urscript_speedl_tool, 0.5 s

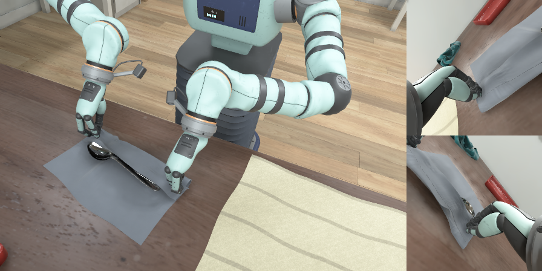R -194 493 493, 0 100 0, -37 0 -93, 0, tips 13 34 105, 18 43 106, 3 42 105. L -5 492 365, 0 100 0, 37 0 93, 0, tips 12 -36 104, 17 -43 106, 4 -44 105. Base. Camera 519, 7 70 71, 100 -9 0

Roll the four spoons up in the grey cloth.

speedl(in_tool([0.001, 0.000, 0.004, 0.00, 0.00, 0.00]), a=5) # right
rq_move(255) # right
set_thumb([0.001, 0.006, -0.002]) # right
set_index([0.000, -0.006, -0.003]) # right
set_middle([0.000, -0.005, -0.003]) # right
speedl(in_tool([0.000, 0.000, 0.003, 0.00, 0.00, 0.00]), a=5) # left
rq_move(255) # left
set_thumb([0.000, 0.000, 0.000]) # left
set_index([0.000, 0.000, 0.000]) # left
set_middle([0.000, 0.000, 0.000]) # left
set_base([0.000, 0.000, 0.000])
